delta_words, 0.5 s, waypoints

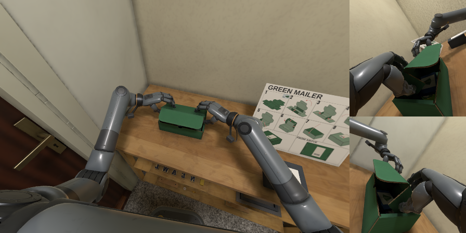R 132 492 419, -49 77 40, -52 -63 58, 50, tips 17 12 124, 26 79 125, 6 76 124, -15 72 121. L -36 494 465, 63 78 7, -75 62 -21, 47, tips 17 -16 123, 27 -82 125, 6 -77 124, -15 -75 121. Base. Head 8 50. Camera 617, 0 77 64, 100 0 0

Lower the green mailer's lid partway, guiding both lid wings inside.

R up 12 near 4 tipnear 3 ccw 2 tipright 6 open 3t501498500i500501500m500502500r500502500 L left 12 up 12 near 2 cw 1 tipleft 7 open 3t500501500i500499500m500498500r500498500 B500500500 E501500
